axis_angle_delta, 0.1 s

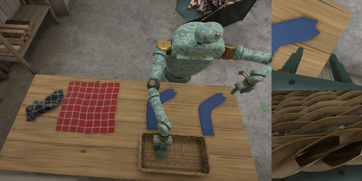R 840 -230 816, 59 0 -81, 0 100 -1, 22. L 414 310 922, 1 0 -100, -16 99 0, 60. Base. Camera 982 -398 1900, -48 -2 -88, -7 100 1

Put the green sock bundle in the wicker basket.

right position: 0.0 0.0 0.0; gripper: 3.7
left position: 0.0 0.0 0.0
base: 0.0 0.0 0.0
